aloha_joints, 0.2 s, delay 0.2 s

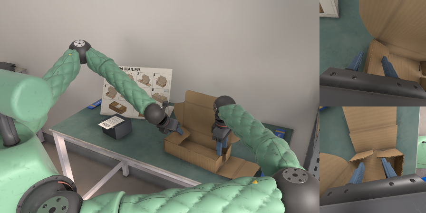R joints 103 44 -101 104 -83 85 -47, 783 -182 73, 3 1 -100, -96 -27 -3, 50. L joints 117 31 -119 124 57 -73 116, 736 57 75, 66 8 -75, 23 -97 10, 55. Torso joints 464. Camera -16 -739 770, 57 69 -45, 76 -65 -4
[2.039, 0.541, -2.083, 2.161, 1.001, -1.273, 2.026, 0.50, 1.791, 0.765, -1.757, 1.811, -1.452, 1.477, -0.817, 0.45, 0.464]

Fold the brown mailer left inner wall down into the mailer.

[2.041, 0.532, -2.088, 2.158, 1.019, -1.285, 2.016, 0.50, 1.791, 0.769, -1.756, 1.818, -1.457, 1.471, -0.813, 0.45, 0.465]
